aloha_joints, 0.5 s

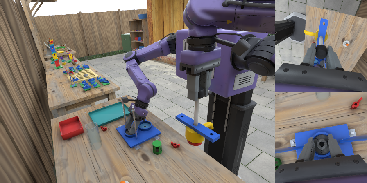R joints 71 40 77 122 -127 -86 -67, 457 -75 40, 56 8 -83, 14 -99 0, 39. L joints 141 72 68 135 77 122 118, 330 236 326, 0 0 -100, 99 14 0, 31. Torso joints 713. Base. Camera 616 547 525, -30 -86 -41, -92 37 -10
[2.458, 1.260, 1.184, 2.351, 1.346, 2.130, 2.052, 0.33, 1.235, 0.702, 1.337, 2.123, -2.217, -1.507, -1.167, 0.41, 0.713, 0.000, 0.000, 0.000]

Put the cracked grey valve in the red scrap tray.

[2.459, 1.260, 1.185, 2.351, 1.347, 2.131, 2.052, 0.00, 1.249, 0.706, 1.345, 2.137, -2.193, -1.520, -1.167, 0.00, 0.713, 0.000, 0.000, 0.000]
